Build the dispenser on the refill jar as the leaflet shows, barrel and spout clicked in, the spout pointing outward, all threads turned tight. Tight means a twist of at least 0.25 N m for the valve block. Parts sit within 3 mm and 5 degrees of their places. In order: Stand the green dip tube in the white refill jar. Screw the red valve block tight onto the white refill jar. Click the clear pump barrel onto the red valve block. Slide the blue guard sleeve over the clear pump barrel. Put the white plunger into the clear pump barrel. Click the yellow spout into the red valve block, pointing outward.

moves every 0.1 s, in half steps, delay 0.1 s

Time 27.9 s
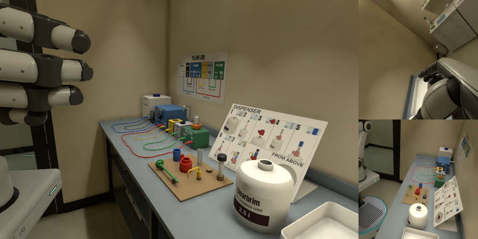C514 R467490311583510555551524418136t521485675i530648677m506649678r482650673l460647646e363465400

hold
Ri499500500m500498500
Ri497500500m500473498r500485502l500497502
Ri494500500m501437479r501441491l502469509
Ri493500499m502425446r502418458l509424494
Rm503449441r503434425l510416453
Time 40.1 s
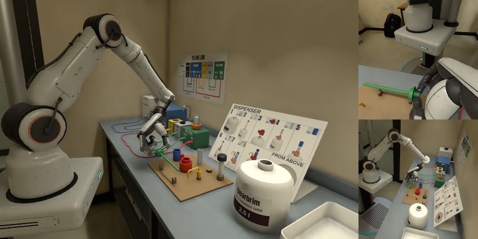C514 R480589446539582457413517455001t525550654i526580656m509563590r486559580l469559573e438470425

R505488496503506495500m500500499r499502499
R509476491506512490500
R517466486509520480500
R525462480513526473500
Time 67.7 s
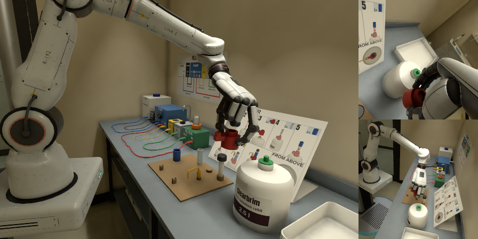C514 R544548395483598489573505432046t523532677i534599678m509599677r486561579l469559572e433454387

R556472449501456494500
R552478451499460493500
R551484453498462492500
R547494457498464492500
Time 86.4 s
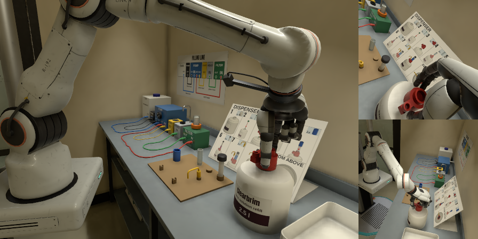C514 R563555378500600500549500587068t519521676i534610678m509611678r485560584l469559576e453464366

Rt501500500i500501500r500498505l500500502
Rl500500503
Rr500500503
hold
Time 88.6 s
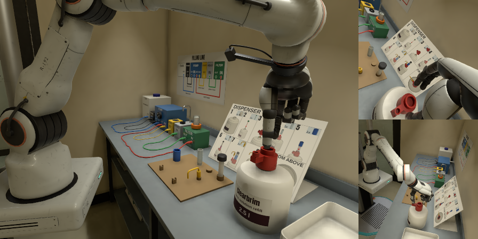C514 R563541378500600500549500587072t521520676i534613678m509613678r486557594l470555585e451462367

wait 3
R497500501
hold
hold
R498498499
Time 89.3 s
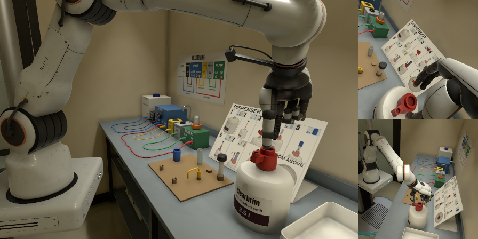C514 R563541378500600500549500587072t521520676i534613678m509613678r486557594l470555585e451462367

hold
Rt501499501i500502501m500499499
Rt500492502i497511502m499484493
Rt500480501i493522501m498463472
Rt500472499i492528498m499455447
Rt501475497i492518497m501470443
Ri495511497m502489462
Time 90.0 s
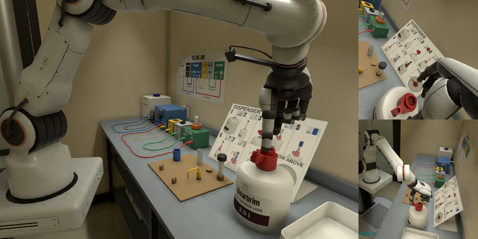C514 R563541378500600500549500587085t521498678i527637679m507573645r486557594l470555585e451462367

Rm501499485
Rm500500495
hold
hold
hold
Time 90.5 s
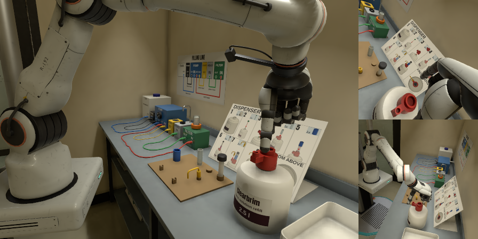C514 R563541378500600500549500587099t522485675i522648676m509562606r486557594l470555585e451462367

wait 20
R489506524491504504500t499510502i499489502
R477514549479508504500t499516502i499483502
R465520579469510503500t500515501i500484501
R457522597463510497500t500510500i500489500
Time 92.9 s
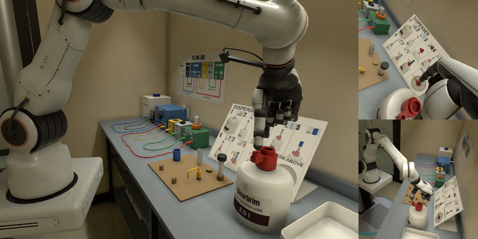C514 R560544384497599490553510584079t521498677i521633678m509562606r486557594l470555585e449460370

R456522608462506486500t500509500i500489500
R455520613465502476500t500510500i500488500
R457522609476496468500t500509500i500489500
R459530610483486465500t500509499i500489491
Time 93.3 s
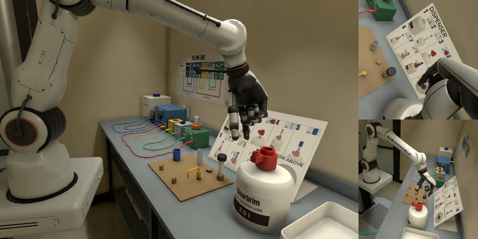C514 R552549406506593465559525577058t521510677i521618678m509562606r486557594l470555585e436454381

R459536603488478464500t500508499i501488484
R457544597495470463500t500508495i502489481
R453554593500462463500t501509489i502491488
R452560581501458466500t501509483i501497495
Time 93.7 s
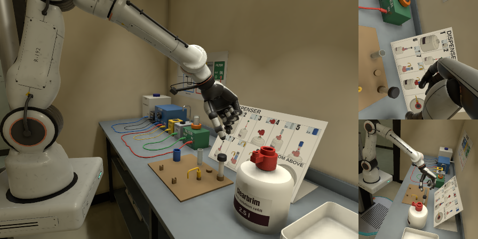C514 R545557427536585461551517584038t522522673i523601659m509562606r486557594l470555585e424451384

R460552560501462473500t500505489i500498499
R469540540502470480500t500504490
R475534532503474483500t501504494
R471538536504468481500t501504496
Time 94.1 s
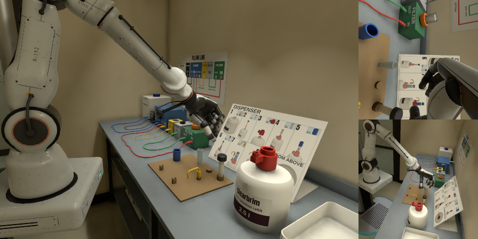C514 R539566439560575473531510595028t522531657i524598656m509562606r486557594l470555585e421450385

R469540540505460480500t501504499
R467538539507452479500t500499502i500499500
R469530535508450482500t500502500
R469522531509448489500
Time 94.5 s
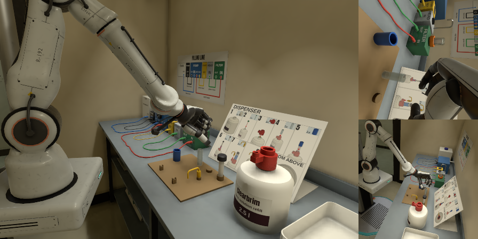C514 R534573449576564496502504600025t523533656i524598657m509562606r486557594l470555585e424451386

R471516527509448496500
R471516516507448504500
R473518499500452512500
R481522485496462516500
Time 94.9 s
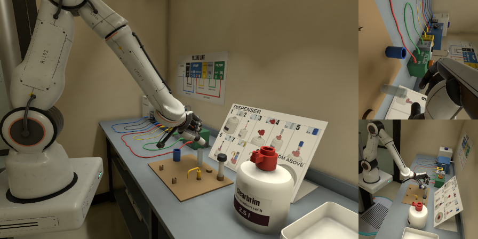C514 R528576456574561528465500594023t523536655i524597657m509562606r486557594l470555585e431453386

R493524484495476513500
R500520488495488509500
R502510492
hold
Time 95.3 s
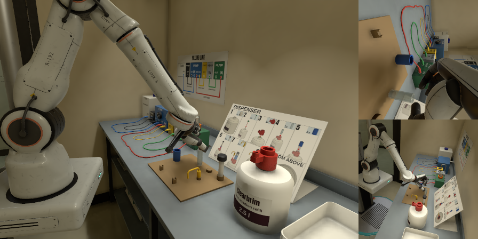C514 R525581454564568537450500587023t523536655i524597657m509562606r486557594l470555585e438456386

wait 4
R499498497
hold
hold
hold
R503504499
R508508502
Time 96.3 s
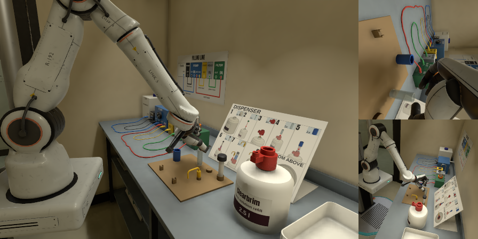C514 R526581454564568536451500587023t523536655i524597657m509562606r486557594l470555585e439456386

R509512505
R509514505
R509516505
R507520504
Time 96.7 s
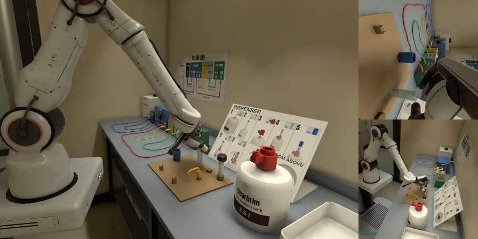C514 R528584455564568536451500587023t523536655i524597657m509562606r486557594l470555585e442458387

R507522504
R508522502500500500500
R506512501
hold
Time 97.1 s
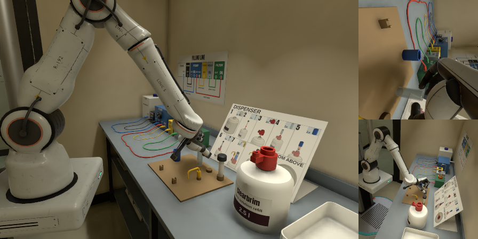C514 R530589456564568536451500587023t523536655i524597657m509562606r486557594l470555585e447460388

hold
Rt500502500i500497500
Rt501505500i501495500
Ri501495500
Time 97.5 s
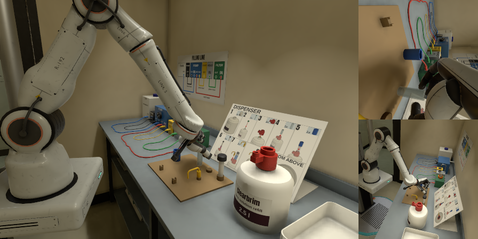C514 R530590456563568536451500587021t523537655i524596657m509562606r486557594l470555585e448461388

Ri501495500
Rt500502500i500495500
Rt500502500i500495500
Rt500503500i500495500
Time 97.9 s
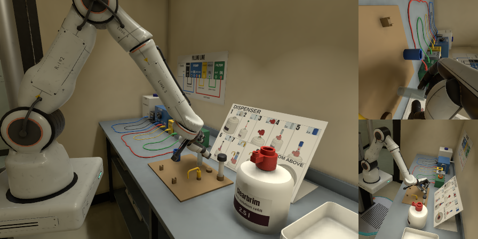C514 R530590456563568536451500587013t524542655i525590657m509562605r486557594l470555585e448461388

Rt500503500i501494500
Rt500499500i500499500
Rt501504498i501495497m500500498r500501499l500500498
Rt501510495i502490494m500499495r500500496l501500496
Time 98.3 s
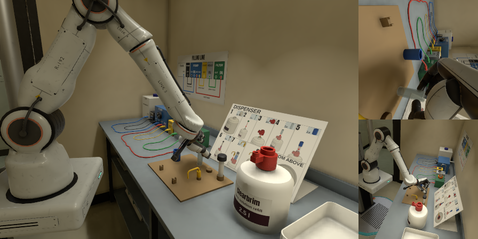C514 R530589456563568536451500587011t524542655i525587657m509562605r486557594l470555585e448460388

Rt501515494i502486493r500500496l501501496
Rt501513495m500500495r500500496l501501496
R499490497t501514495i502486494m500500495r500500496l501501496
R499480497m500500496r500501496
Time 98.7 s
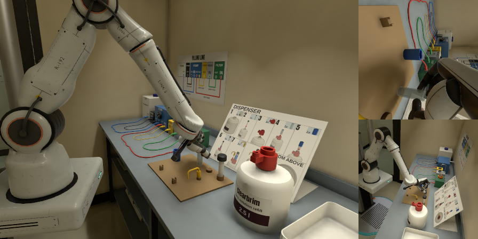C514 R530589456563568536451500587007t525545654i525585656m509561599r486557588l470556579e448461388

R498476499m500500496r500501496l500501497
R498474499m500500496r500501496l500501497
R498470499m500500496r499501496l500501497
R499466497m500501497r499501497l500501497
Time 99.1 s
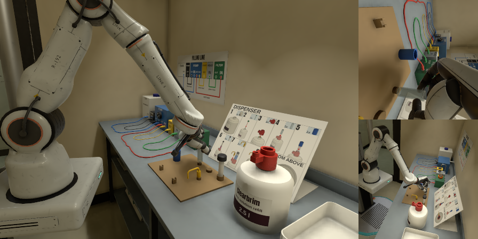C514 R530584456564568536451500587007t524545654i525585656m509561593r486558583l470558575e445459388

R499478497
Rm500502498r500502498l500501499
R498498499
hold
R498496499m500501499r499502499
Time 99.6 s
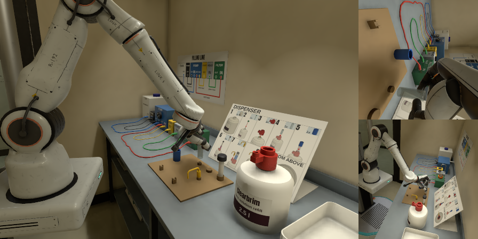C514 R530581456563568536451500587008t524545654i525585656m509563590r486560580l469559573e441457387

R501486494500502500500
R506468485500504500500
R514450467499510502500
R522438448499516502500
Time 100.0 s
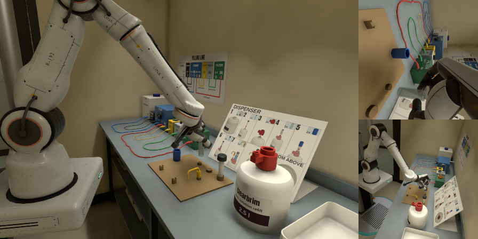C514 R531576454564568535452500588008t524545654i525585656m509564589r485561579l469559572e439456386

R528434433501520503500
R531434428501522503500
R534436423499524502500
R537438422499524502500
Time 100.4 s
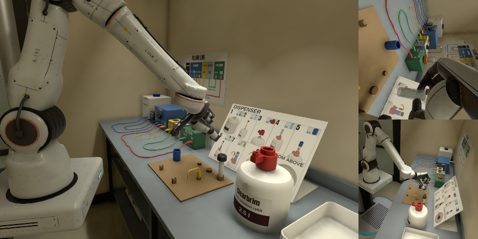C514 R538563439567569526466498594008t524545654i525585656m509564589r485561579l469559572e429452381

R537442422499524502500
R537444422497524501500
R538446420497524501500
R539448421497524501500
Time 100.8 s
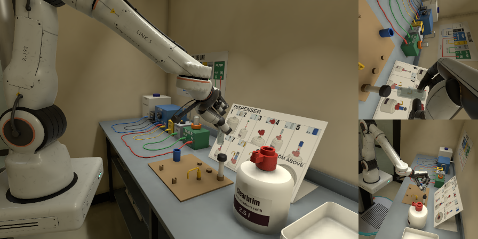C514 R546550422570570514482498598008t524545654i525585656m509564589r485561579l469559572e422450377

R541448418498524499500
R541450418498524499500
R541454415497524501500
R542458416497522501500
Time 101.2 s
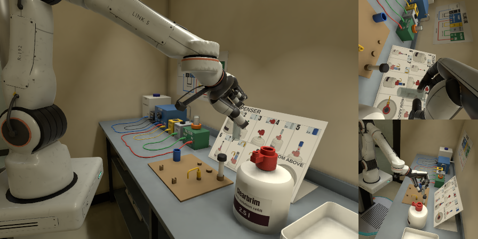C514 R555540403571571502499498600008t524545654i525585656m509564589r485561579l469559572e419450376

R544462412497524501500
R543470414497524501500
R536484426497520501500
R530494439498516499500
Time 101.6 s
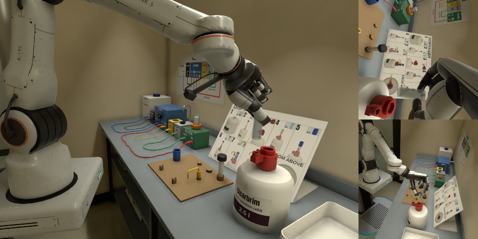C514 R564533385569572490516499599008t524545654i525585656m509564589r485561579l469559572e421450374

R517506461497510498500
R507508483
R500506496498502499500
R498502499
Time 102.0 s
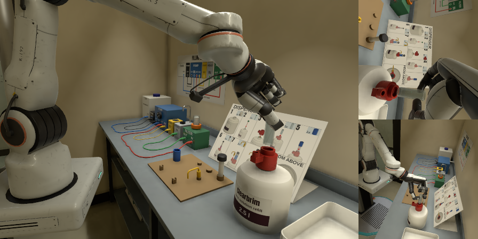C514 R567534377568572485521500598008t524545654i525585656m509564589r485561579l469559572e424451373

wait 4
R497498501
hold
R497500501
hold
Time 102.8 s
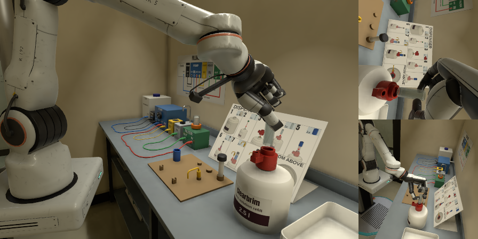C514 R567534377568571484522501598008t524545654i525585656m509564589r485561579l469559572e424451373

hold
R501504498
R504512497
R503512499
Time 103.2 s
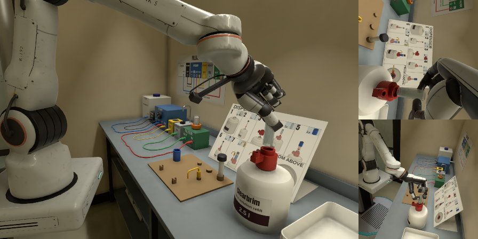C514 R567535377568571484522501598008t524545654i525585656m509564589r485561579l469559572e424451373

R500506500
R498502499
R498504499
R498504499
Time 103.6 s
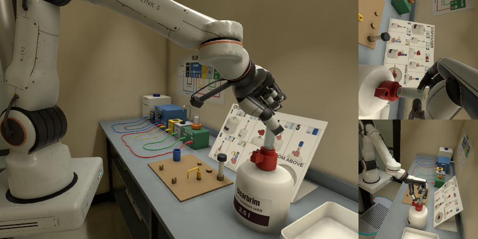C514 R568537377568572484522501598008t524545654i525585656m509564589r485561579l469559572e426451373

R497506501
R497506501
R498506499
Rt503513495
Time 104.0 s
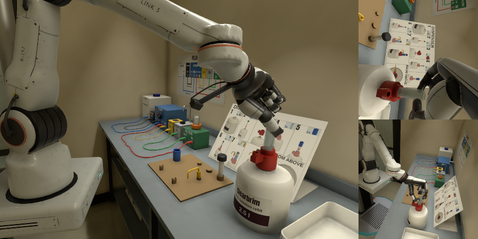C514 R568538377568571484522500598008t524545654i525585656m509564589r485561579l469559572e426451372

R498504499
hold
hold
R498506499501500503500
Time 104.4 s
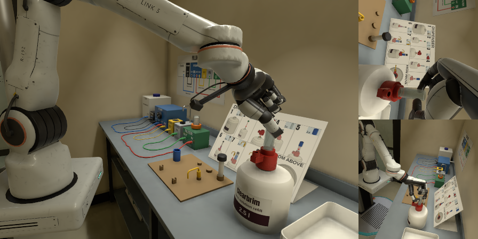C514 R568539377568571484522500598008t524545653i525585656m509564589r485561579l469559572e426451372

R498508499503500504500
R498510499
hold
R498508499
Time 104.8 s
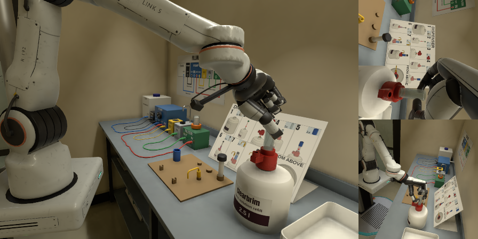C514 R568539377567573485522500598008t524545653i525585656m509564589r485561579l469559572e427452372

R498510499
R498512499
R498516499
R498518499
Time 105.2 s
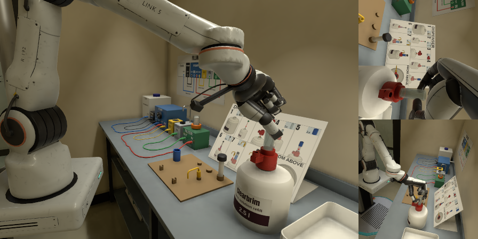C514 R568540377567573485522500598008t524545653i525585656m509564589r485561579l469559572e427452372

R498522499
R498524499
R500520500
hold
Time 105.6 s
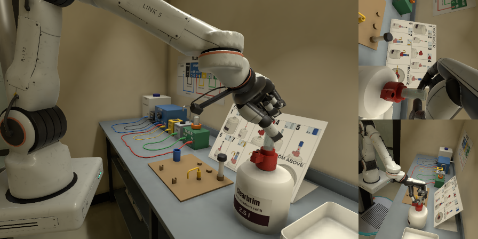C514 R568541377567573485522500598008t523545653i525585656m509564589r485561579l469559572e428452372

hold
R497512501
R497504501
R497498501
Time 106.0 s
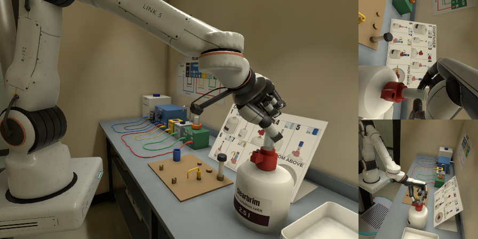C514 R568542377567573485522499598008t523545653i525585656m509564589r485561579l469559572e428452372

R500494500
R500494500
hold
hold
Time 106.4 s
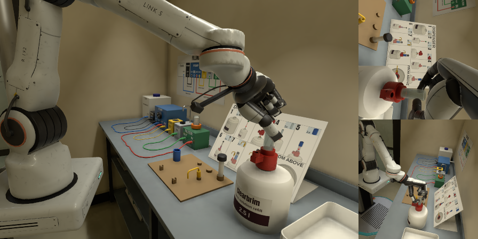C514 R568541377567573485522500598008t525545653i525585656m509564589r485561579l469559572e428452372

Rt500507498i501493497
R497498501t499500500i500499500
Rt500499500i500501500
Rt501499499i500501499
Rt501499499i500502499
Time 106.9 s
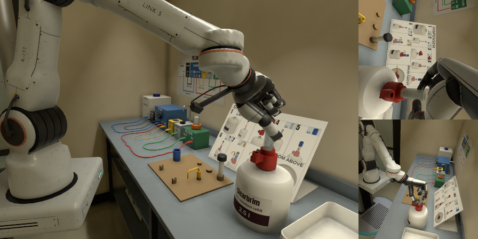C514 R568541377567573485522500598011t524543654i525586657m509564589r485561579l469559572e427452372

Rt500498500i500502500
Rt499491503i499510500m500498506r500497504l501498503
Rt499490502i499511500m500497510r501496505l501496505
Rt499495500m500498511r500498508l501498507
Rt500500499m500500509r500499505l501499505
